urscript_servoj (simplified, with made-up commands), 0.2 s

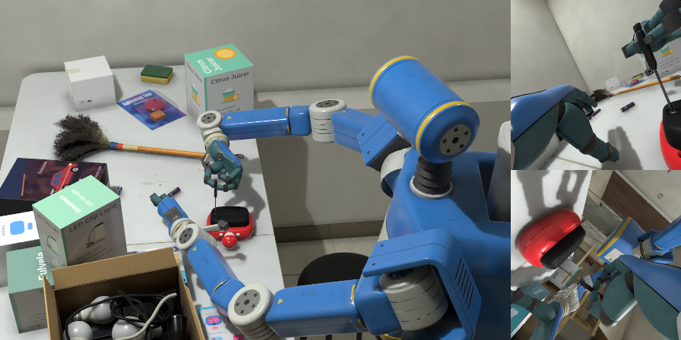R joints 38 63 -41 59 -23 110 -11, 523 -307 138, 31 95 -8, -95 31 -1, 0, tips 17 37 106, 19 53 108, 7 45 62. L joints 63 3 -68 55 9 -9 71, 635 -290 50, 21 -62 -76, -65 49 -58, 85, tips 15 3 124, 21 -97 125, 4 -97 125. Torso joints 503. Base. Camera 262 1216 1363, 8 -79 -60, -99 -11 0
right: servoj([0.6694, 1.0937, -0.7200, 1.0224, -0.4077, 1.9139, -0.2006])
right: rq_move(255)
right: set_thumb([0.017, 0.037, 0.106])
right: set_index([0.019, 0.053, 0.108])
right: set_middle([0.007, 0.045, 0.062])
left: servoj([1.0999, 0.0463, -1.1870, 0.9561, 0.1548, -0.1575, 1.2387])
left: rq_move(30)
left: set_thumb([0.015, 0.003, 0.124])
left: set_index([0.021, -0.097, 0.125])
left: set_middle([0.004, -0.097, 0.125])
set_torso([0.503])
set_base([0.000, 0.000, 0.0000])

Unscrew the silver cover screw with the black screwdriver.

right: servoj([0.6689, 1.0952, -0.7185, 1.0251, -0.4053, 1.9140, -0.1988])
right: set_thumb([0.020, 0.050, 0.100])
right: set_index([0.022, 0.040, 0.098])
left: servoj([1.0998, 0.0471, -1.1868, 0.9576, 0.1547, -0.1581, 1.2387])
set_base([0.000, 0.000, -0.0002])
